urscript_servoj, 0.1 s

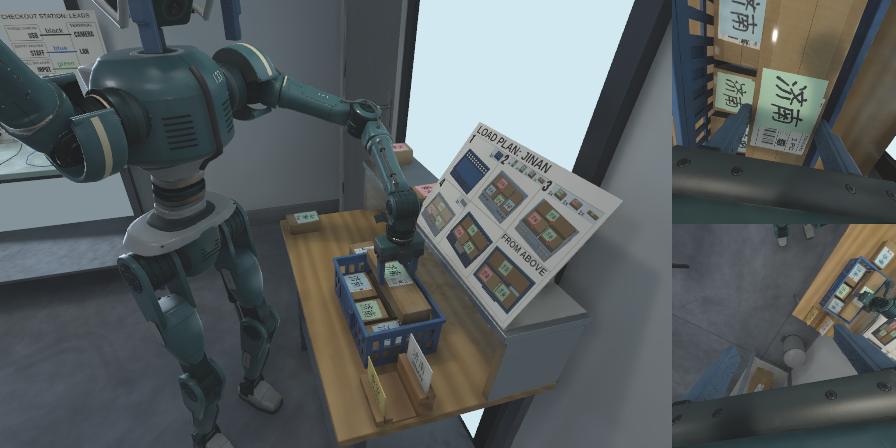R joints 151 33 -109 80 -42 115 -131, 371 -190 722, 0 0 -100, 0 100 0, 110. L joints 71 31 -97 74 77 -70 3, 517 183 143, 1 1 -100, 70 72 1, 72. Torso joints 501. Base. Camera 764 -528 775, -43 72 -54, 86 51 0
servoj([2.6346, 0.5773, -1.8937, 1.3917, -0.7410, 2.0080, -2.2826]) # right
rq_move(0) # right
servoj([1.2312, 0.5338, -1.6982, 1.2909, 1.3445, -1.2139, 0.0495]) # left
rq_move(89) # left
set_torso([0.501])
set_base([0.000, 0.000, 0.0000])

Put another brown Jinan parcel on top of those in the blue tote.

servoj([2.6354, 0.5781, -1.8935, 1.3933, -0.7405, 2.0078, -2.2817]) # right
servoj([1.1797, 0.5023, -1.7017, 1.2223, 1.3210, -1.1655, 0.0270]) # left
rq_move(121) # left
